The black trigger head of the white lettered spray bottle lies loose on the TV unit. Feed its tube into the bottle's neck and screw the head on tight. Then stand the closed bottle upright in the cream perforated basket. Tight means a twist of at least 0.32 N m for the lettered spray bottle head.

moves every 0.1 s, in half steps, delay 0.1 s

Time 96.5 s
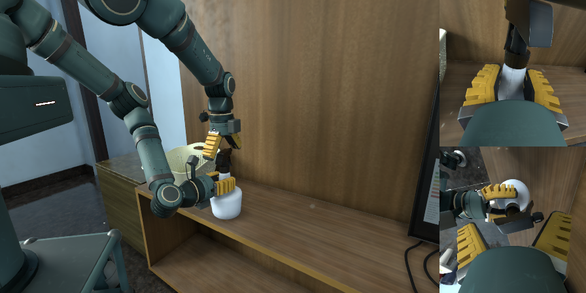C517 R499554411500600499556501583087e459464350 L499575411575505565566500424036e428513429

R500500500501390502500
R500500500500394500500
R500500500500392500460
R500500500499392503460
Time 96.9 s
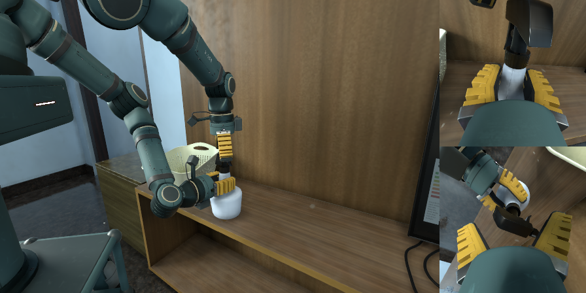C517 R499554411500600499479501598087e460465348 L499575411575505565566500425036e428513429

R498502501499398503460
R501500502501436502500
R500500500500476500500
R500500500500496500460
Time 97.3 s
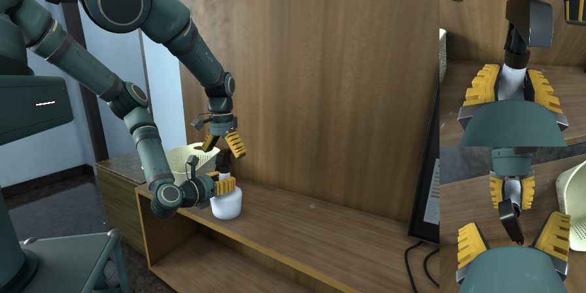C517 R499554412500600499424501565085e461466348 L499575411575505565566500425036e428513429

R500500500500500500460
R502500499500502500460
R500500500500502500460
R500500500500500500467
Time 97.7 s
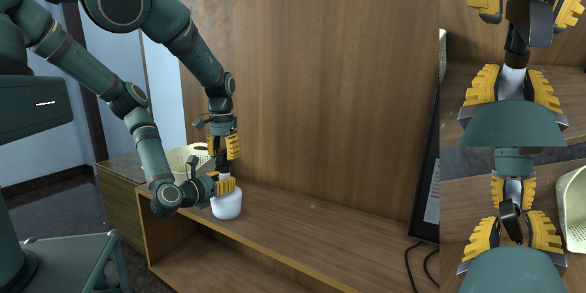C517 R499554411500600499421501562033e461466348 L499575411575505565566500425036e428513429

hold
hold
hold
R500504500500506500500
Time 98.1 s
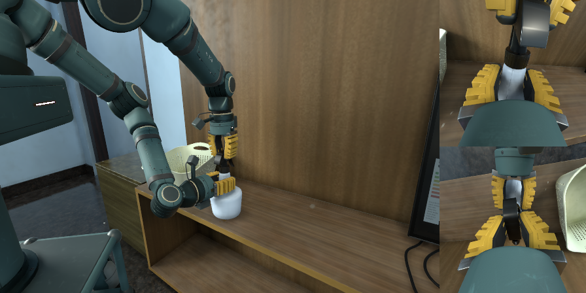C517 R499553411500600499421501562018e461466348 L499575411575505566566500425036e428513429

R500508500500536500500
R498510501499568498500
R498510501499582498500
R498512501501584497500
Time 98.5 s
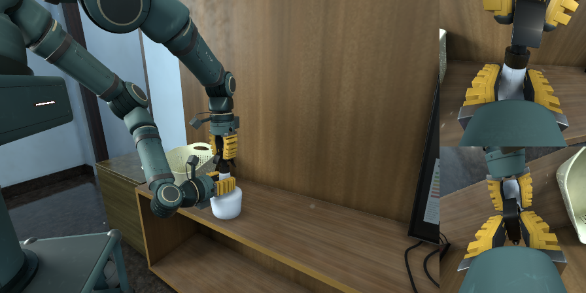C517 R499554411500600498434501575019e460466348 L499575411575505565566500424036e428513429

R498512501501586497500
R498512501501588497500
R498512501501586497500
R500512500499584498500
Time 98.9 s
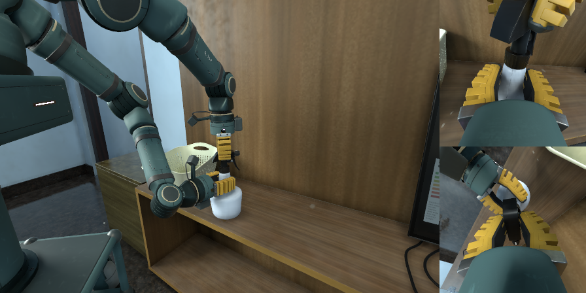C517 R499554411500600499499501600019e460465349 L499575411575505566566500425036e428513429

R498512501499586498500
R498512501498588496500
R497510499498588496500
R497512499499586498500
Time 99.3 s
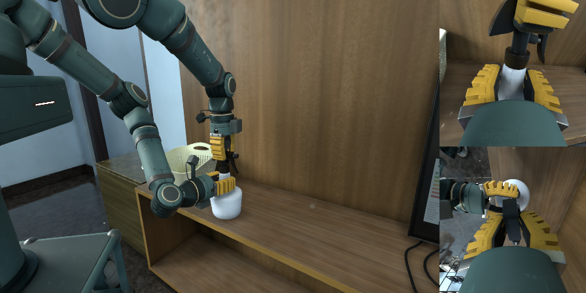C517 R499554412500600499558501581020e459465350 L499574411575505566566500425036e428513429

R499512498499586498500
R498512501499586498500
R498512501499586498500
R497512499499586498500
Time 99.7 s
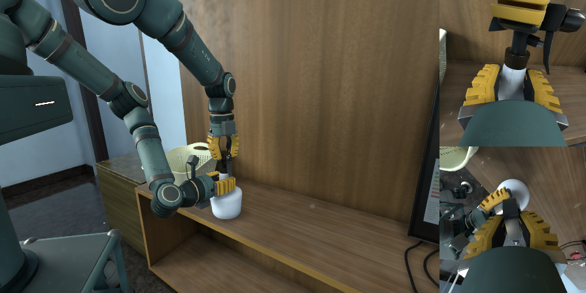C517 R500554412500600499595500530019e458464351 L499574411575505565566500424036e428513429

R497512499499586498500
R497512499499586498500
R498512501500584500500
R500514500500586500500
